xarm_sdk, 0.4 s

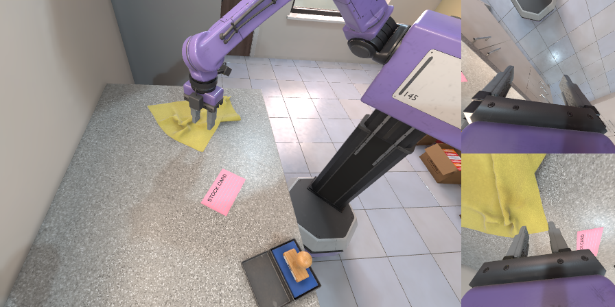R 540 -482 84, -1 0 -100, -22 98 0, 41. L 430 124 263, 0 0 -100, 0 100 0, 94. Camera 876 -148 537, -52 -34 -78, -65 76 10
right.set_servo_cartesian([540.3, -482.2, 84.2, -179.9, -0.3, -167.4])
right.set_gripper_position(371)
left.set_servo_cartesian([429.9, 124.5, 262.8, -180.0, 0.1, -180.0])
left.set_gripper_position(850)

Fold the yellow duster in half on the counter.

right.set_servo_cartesian([568.4, -467.3, 52.4, -180.1, 0.1, -163.4])
left.set_servo_cartesian([429.9, 124.2, 262.8, -180.0, 0.0, -180.0])
